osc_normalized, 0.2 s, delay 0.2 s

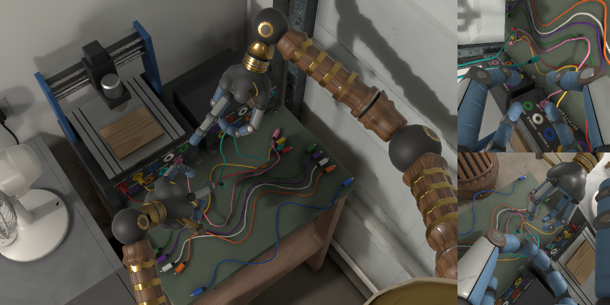R 771 -227 1145, -17 56 -81, 98 19 -7, 0, tips 0 -6 163, 128 0 172, 0 9 163, -116 0 177. L 760 -107 985, 26 -72 -64, -82 19 -54, 62, tips 0 41 179, 40 0 178, 0 -41 179, -40 0 179. Base. Camera 158 167 2301, 42 -27 -87, -58 -81 -3

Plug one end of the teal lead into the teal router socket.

[-0.003, -0.001, 0.002, 0.000, 0.000, 0.000, 1.00, 0.000, 0.000, 0.000, 0.000, 0.000, 0.000, 0.000, 0.000, 0.000, 0.000, 0.000, 0.000, -0.003, -0.001, 0.002, 0.000, 0.000, 0.000, 0.37, 0.000, 0.000, 0.000, 0.000, 0.000, 0.000, 0.000, 0.000, 0.000, 0.000, 0.000, 0.000, 0.000, 0.000, 0.000]
